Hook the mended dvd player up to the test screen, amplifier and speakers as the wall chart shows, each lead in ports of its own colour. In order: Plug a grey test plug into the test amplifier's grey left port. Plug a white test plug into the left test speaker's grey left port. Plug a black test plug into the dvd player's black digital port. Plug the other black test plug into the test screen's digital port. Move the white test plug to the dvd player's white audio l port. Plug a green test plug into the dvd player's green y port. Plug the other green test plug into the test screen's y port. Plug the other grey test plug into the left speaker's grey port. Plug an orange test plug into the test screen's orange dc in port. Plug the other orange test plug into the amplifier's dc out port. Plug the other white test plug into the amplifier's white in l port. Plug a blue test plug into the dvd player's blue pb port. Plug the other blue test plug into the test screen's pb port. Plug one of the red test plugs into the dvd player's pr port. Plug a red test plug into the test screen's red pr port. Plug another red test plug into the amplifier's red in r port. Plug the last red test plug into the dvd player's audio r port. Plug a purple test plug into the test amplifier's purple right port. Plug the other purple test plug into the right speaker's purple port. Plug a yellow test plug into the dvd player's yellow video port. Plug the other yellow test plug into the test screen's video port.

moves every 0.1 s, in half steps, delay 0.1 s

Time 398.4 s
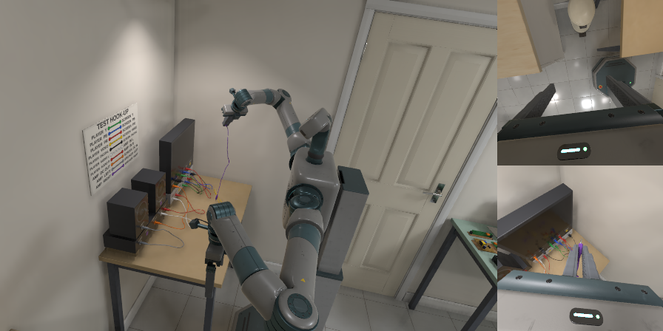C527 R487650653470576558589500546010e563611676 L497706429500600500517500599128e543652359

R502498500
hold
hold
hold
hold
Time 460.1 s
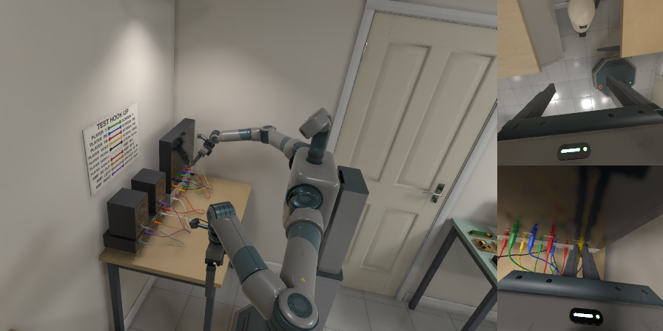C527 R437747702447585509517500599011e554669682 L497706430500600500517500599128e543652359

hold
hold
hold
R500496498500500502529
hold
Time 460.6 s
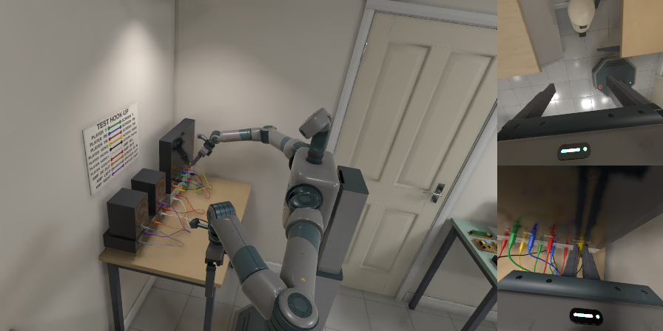C527 R437747702447584509517500599011e555669682 L497706430500600500517500599128e543651359

R500496498
hold
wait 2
R504494499
R513482498
R526464492
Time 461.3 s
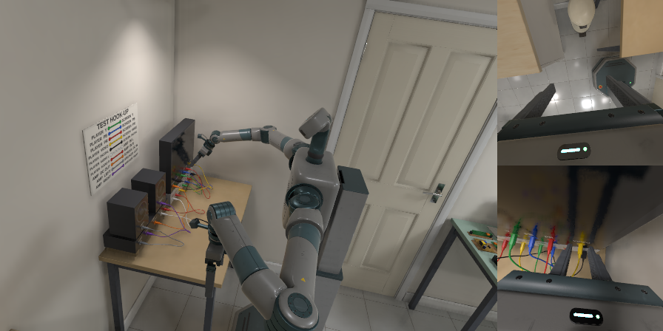C527 R437746702446584509517500599040e556669682 L497706430500600500517500599128e543651359

R544442479
R558428459
R562430422
R558440386
R553456361
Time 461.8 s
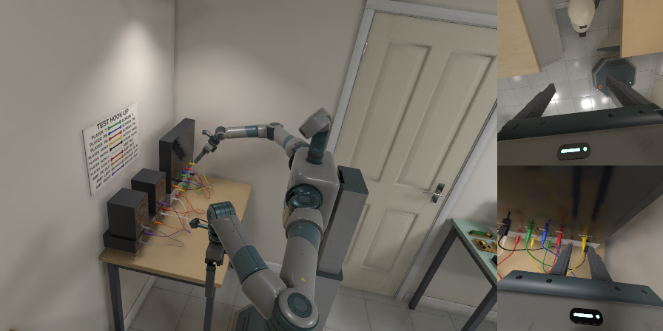C527 R447734694446584509517500599040e568663686 L497706430500600500517500599128e543651359

R547464350
R545470347
R542474351e504492503
R540478367500500502500
R532480388
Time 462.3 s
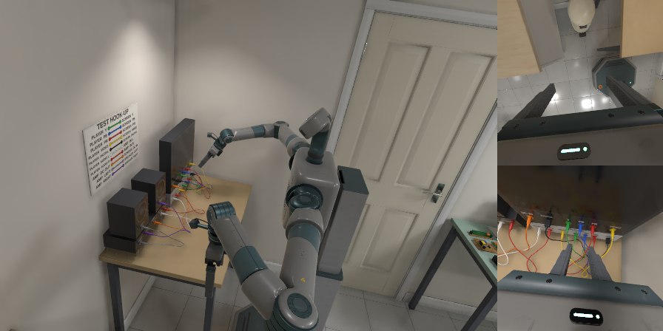C527 R457728664446583510517500599040e572661687 L497706430500600500517500599128e543652359

R525486415
R517490440
R512494466
hold
hold
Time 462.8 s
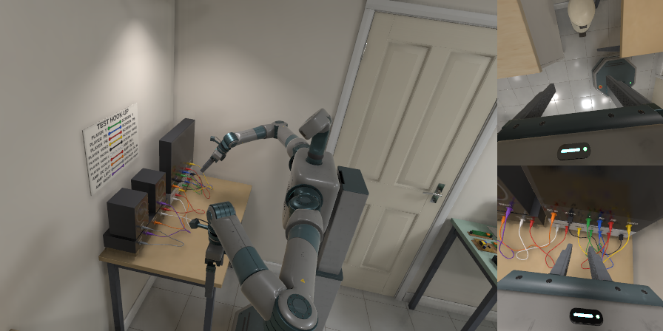C527 R461725649445583510517500598040e570661687 L497706429500600500517500599128e543652359

hold
hold
hold
hold
hold
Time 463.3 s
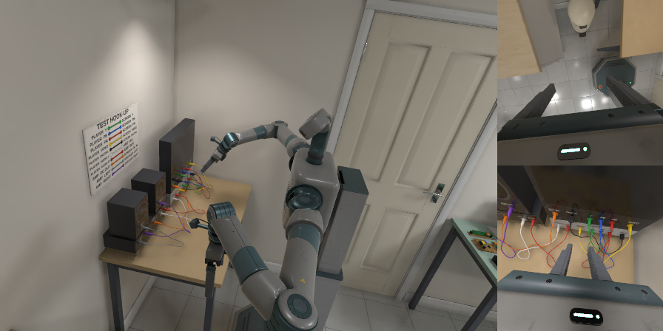C527 R461725649445583510517500599040e570661687 L497706430500600500517500599128e543652359

hold
hold
hold
hold
hold
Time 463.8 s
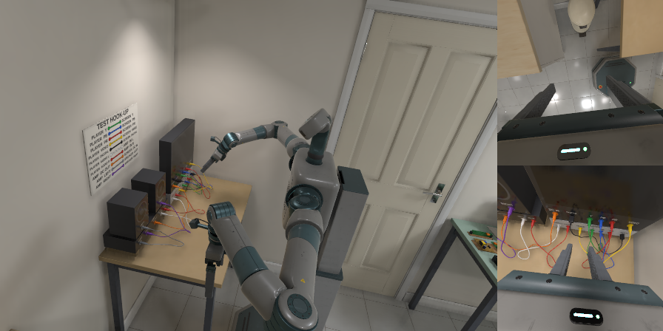C527 R461725649445583510517500599040e570661687 L497706430500600500517500599128e543652359

done
